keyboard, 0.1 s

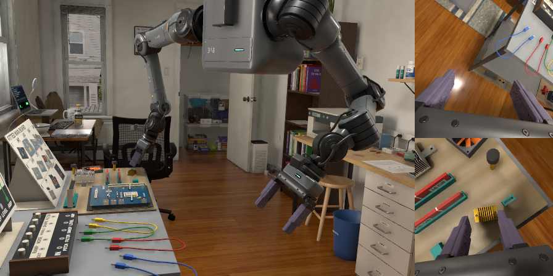R -317 447 1744, -46 88 9, 20 0 98, 46. L 172 346 881, -59 80 -10, -51 -28 81, 94. Camera 517, 1 18 98, 100 -3 0

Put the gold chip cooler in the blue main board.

R> a4 f8 w1
